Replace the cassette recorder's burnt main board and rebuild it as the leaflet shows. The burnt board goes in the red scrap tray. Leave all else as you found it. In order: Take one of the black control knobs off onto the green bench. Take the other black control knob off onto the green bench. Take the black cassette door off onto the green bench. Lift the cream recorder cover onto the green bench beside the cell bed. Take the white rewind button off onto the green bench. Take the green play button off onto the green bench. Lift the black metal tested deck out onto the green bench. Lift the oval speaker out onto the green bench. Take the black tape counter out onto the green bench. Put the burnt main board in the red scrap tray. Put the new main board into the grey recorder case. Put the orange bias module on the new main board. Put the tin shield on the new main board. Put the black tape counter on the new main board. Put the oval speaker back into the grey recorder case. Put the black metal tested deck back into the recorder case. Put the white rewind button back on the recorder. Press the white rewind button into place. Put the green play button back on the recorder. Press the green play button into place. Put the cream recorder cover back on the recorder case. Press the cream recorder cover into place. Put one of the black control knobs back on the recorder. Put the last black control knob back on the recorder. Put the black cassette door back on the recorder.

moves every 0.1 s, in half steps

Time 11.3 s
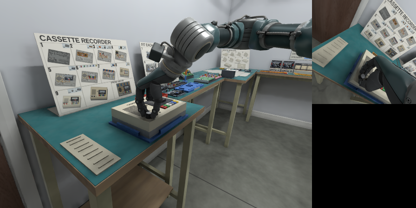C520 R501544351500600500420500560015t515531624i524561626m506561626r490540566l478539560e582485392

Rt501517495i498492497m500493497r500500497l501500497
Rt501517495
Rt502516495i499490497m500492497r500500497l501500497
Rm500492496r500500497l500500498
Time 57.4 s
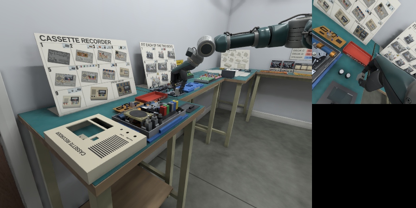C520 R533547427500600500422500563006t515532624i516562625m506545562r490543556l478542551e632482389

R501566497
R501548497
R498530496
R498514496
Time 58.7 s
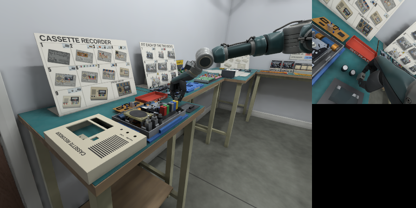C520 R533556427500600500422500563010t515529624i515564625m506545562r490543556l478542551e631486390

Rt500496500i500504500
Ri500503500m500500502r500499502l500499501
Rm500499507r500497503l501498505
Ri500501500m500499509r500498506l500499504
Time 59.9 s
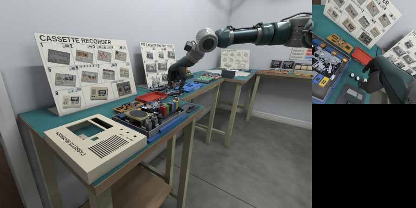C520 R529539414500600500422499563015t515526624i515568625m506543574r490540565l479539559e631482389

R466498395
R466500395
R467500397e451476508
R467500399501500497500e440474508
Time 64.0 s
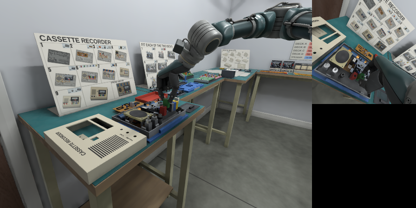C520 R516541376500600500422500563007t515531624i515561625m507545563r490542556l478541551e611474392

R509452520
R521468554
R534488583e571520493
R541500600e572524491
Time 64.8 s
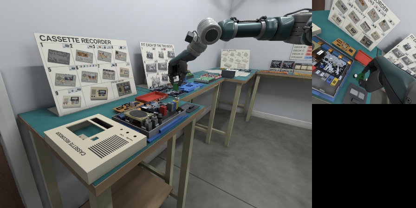C520 R529533410500600500422500563007t515531624i515561625m507545563r490542556l478542551e632480388

R540502603
R537512595
R534528583
R522554551e503514501
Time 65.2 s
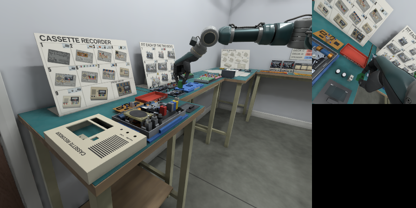C520 R536535428500600499422501562007t515531624i515561625m507545563r490542556l478542551e635484388

R509574522e497514503
R502574504e493514505
R499564498e491510504
R499546498
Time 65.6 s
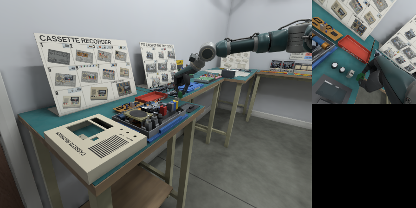C520 R538551434501600500421501562007t515531624i515561625m507545563r490542556l478542551e633486389

R501530497
R501514497
hold
hold
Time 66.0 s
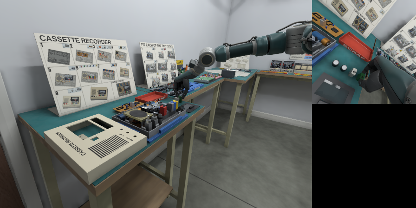C520 R538555434500600500422500562007t515531624i515561625m507545563r490542556l478542551e633487389

Rt502511497i502490497r500501500
Rt501504499i501496499
Rt500499500i500501500r500499500
Rt500499500r500499500
Rt500498500i500502500
Rt500498500i500502500
Rt500497500i500503500
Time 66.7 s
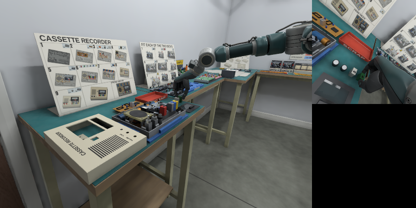C520 R538556434500600500422500562011t515528624i516564625m507545563r491542556l478542551e633487389

Rt500498500m500500502r500500501l500499501
Ri499503500m500499505r500498503l501497503
Rt500499500m500500506r500499506l501498505
R500494496m500500503
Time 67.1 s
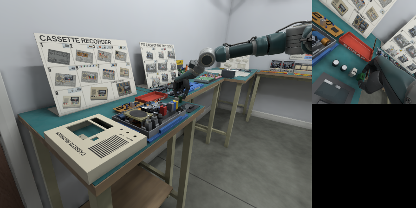C520 R538556434500600500422500562014t515526624i515568625m507544568r491540560l479539554e633487389

R500472496m500500502r500500503l500500502
R498446496m499500502r500500502l500500502
R497420493r499500502
R493408479501500502500t500496500i500503500m500500502l500500502
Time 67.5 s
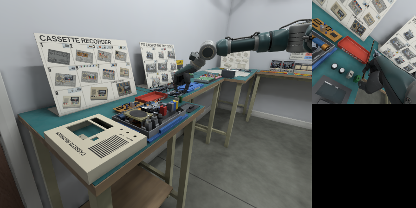C520 R538546434500600500422500562015t515526624i515568625m506544570r490540563l479539557e634485388

R479426450502498504500t500490500i500509500m500500502r500500502l500500502
R463458420503496503500t500486500i500514500m500500502r500500502e496482500
R454484404503494503500t500483500i500517500m500500502
R452494399504494505500t500482500i500517500m500500503
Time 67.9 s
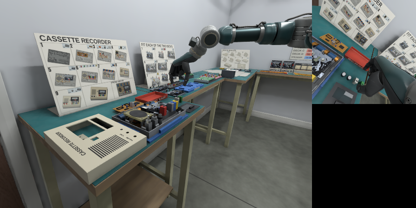C520 R531535419497600502420497560036t515512624i515583625m506544572r490540566l478539559e634482388

R457500399504494505500t500482500i500517500m500500502
R460500406504494505500t500486500i500513500
R465498424502494506500e475488507
R474500446502496504500
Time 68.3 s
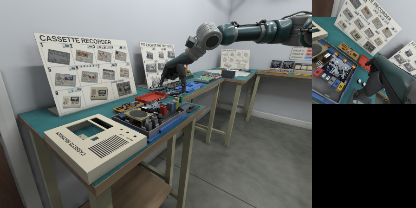C520 R523535402494600505418492557064t514493624i515601625m506544574r490540566l478539559e629480390

R487498471
R497498488
hold
hold
hold
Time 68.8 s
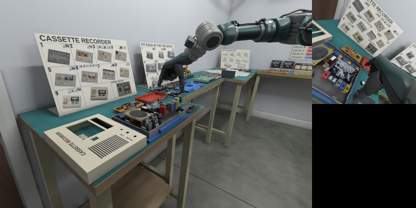C520 R521535397493600505418491556065t514492624i515600626m506544574r490540566l478539559e627479390

Ri502502499m500500504
Rt501499500i504504499m499504522
Rt501497499i507506499m498526543
Rt500496499i507507498m499552544
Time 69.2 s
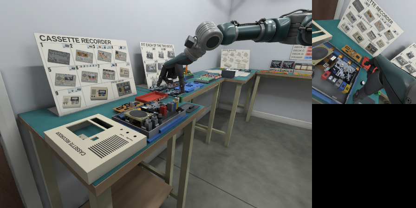C520 R521535397493600505418491556074t515490624i520602625m504557610r490540566l478539559e627479390

Rt500497499m501555525
Rm502532506
Rm501516500
hold
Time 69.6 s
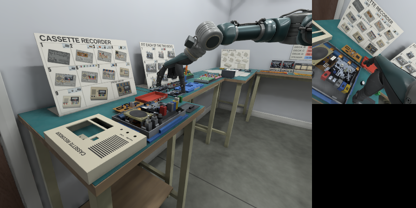C520 R521535397493600505418491556096t515488623i523602626m506604626r490540566l478539559e627479390

hold
R485508480t500504502i500499500m500497500
R467516460t500508502i500501500m500499500
R449524443t500514503i500499500m500496500r500500499l501500499
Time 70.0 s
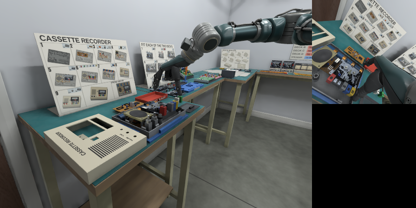C520 R516537392493600505418491556094t515493624i523600626m506604626r490540566l478539559e623479391

R444528437t500501501i501502499r500500501l501500501e422488512
R456536449t500505501i501500500m500496500r500500499l501500500
R476540469t500495499i500505499m500499500r500500501l500500501
R492540486t500502501i500504499m500498500r500500499l500501500
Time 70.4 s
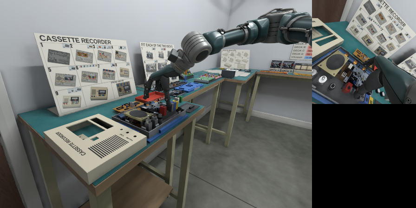C520 R508545383493600505417491556089t515496625i524600626m506601626r490540566l479539559e610478393

R498538494t500510502i500498500m500494500r500500497l500500498
R499536498t500496499i500501499m500501499r500500501l500500501
R501532497t500493498i500502499r500500501l500500501
R501522497t500491498r500500502
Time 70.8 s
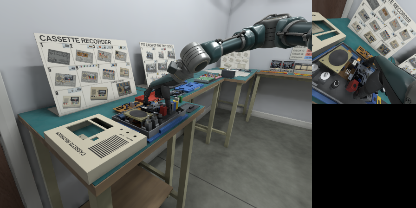C520 R508553383493600505417491556092t515494625i523601625m506601625r490540566l479539560e608482394

Rm500501500
Rt500499500
Rt500503500i500497500m500496501
Rt500505500i500494500m500494500
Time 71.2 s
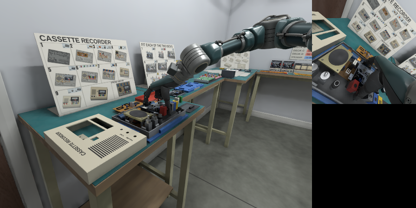C520 R508553383492600505418491556091t515493624i523599625m506598625r490540566l479539560e608483394

hold
Rt500501500i500495500m500501500
Rt500503501i500497501m500497501
Rt500516503i500492501m500491500r500500497l500500498
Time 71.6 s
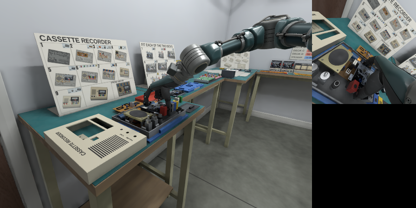C520 R508553383493600505418491556086t515495625i523596625m506596625r490540566l479539560e608483394

Rt501528503i500487502m500485500l501500497
Rt501530502i500485501m500486499r500500497
Ri500485501m500485499r500500497l501501497
Rt500529501r500500497
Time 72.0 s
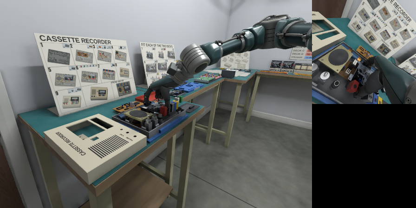C520 R508553383493600505418491556083t516497625i523595626m506594625r490540562l479540556e608483394

Rr500500497l500500498
Rr500500497l500500498
hold
R501500497500500500500r500501497l500501498
R501498497
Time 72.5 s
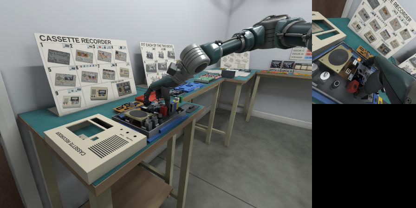C520 R508553383493600505418491556083t515497625i523595626m506594626r490540558l479540553e608483394

R499496498
R499492498r500501499l500501498
R500488496
R500484496
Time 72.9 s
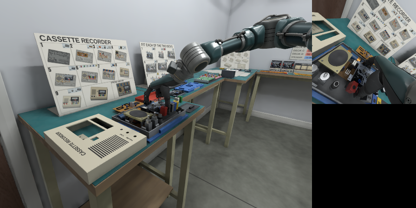C520 R508552383493600505418491556082t515497625i523594626m506594626r490542557l478542551e608483394

R501482497r499501499
hold
R499494498
hold
hold
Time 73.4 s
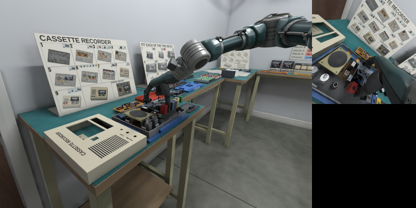C520 R508550383493600505418491556081t515498626i524594626m507594626r490542556l478542551e608482394

R499472498e500480496
R490448498
R453452496499500498500
R419474498
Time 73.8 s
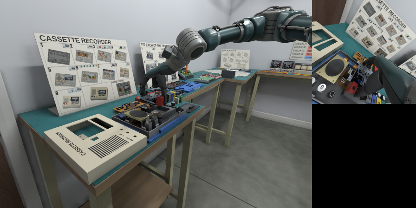C520 R502542383493600504418492556081t515498626i524594626m507594626r490542556l478542551e605477393

R414490498498500496500
R432494499
R443496499e444494491
R445498498500500500500e445494489
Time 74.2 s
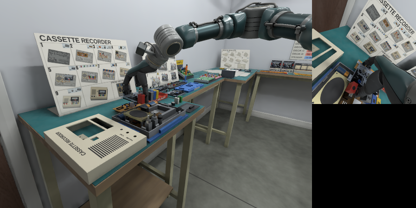C520 R486541384495600503418494556081t515498626i524594626m507594626r490542556l478542551e589475392

R443498499t502527501i499485501r500501500
R443498499499500498500
R443498499
R443498499
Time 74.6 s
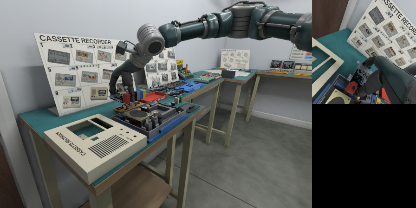C520 R474541384496600503417495556081t516498626i524594626m507593626r490543556l478542551e577475389

R443498499500500500500
R443496499499500498500
R443496499e444504476
R443498499e443506474
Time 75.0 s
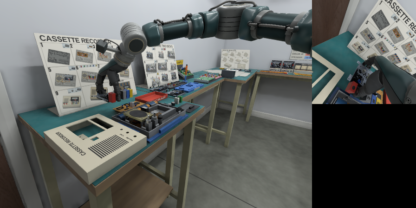C520 R462541384497600502417497556081t516498626i524594626m507593626r490543556l478542551e566476385

R443500499500500500500e445512474
R443500499
R443498499499502498500
R443502499
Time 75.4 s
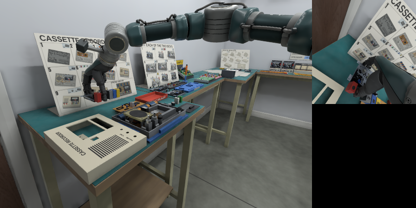C520 R449542384499600501418499557081t516498626i523594626m507593626r490543556l478542551e555479379

R443528499500500500500
R452556499
R471570499t500527501
R490566498e481536486
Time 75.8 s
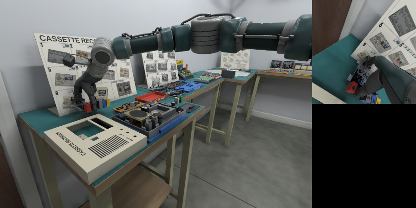C520 R441552385499600500417499556081t516498626i524594626m507593626r490543556l478542551e545488373

R501550497
R501532497
R501516497
hold
